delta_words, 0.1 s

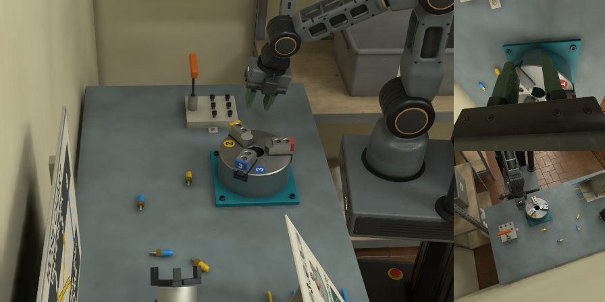R 120 1015 1456, -22 97 7, 97 21 10, 34. Base. Camera 1162, 3 63 78, 100 -5 0

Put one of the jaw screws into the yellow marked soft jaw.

R left 13 down 1 away 27 tipleft 2 close 12 B500500500
